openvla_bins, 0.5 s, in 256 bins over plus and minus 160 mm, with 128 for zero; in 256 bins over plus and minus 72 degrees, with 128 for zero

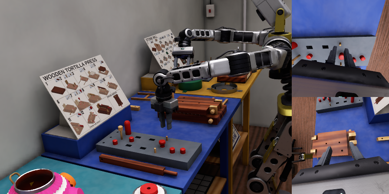R 189 -153 1640, -16 93 -32, -93 -4 36, 56. L 85 119 1280, 10 94 33, 72 16 -67, 24. Base. Camera 643, -9 -94 -33

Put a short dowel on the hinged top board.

128 128 128 128 128 128 130 127 129 128 128 128 128 87 128 128 128
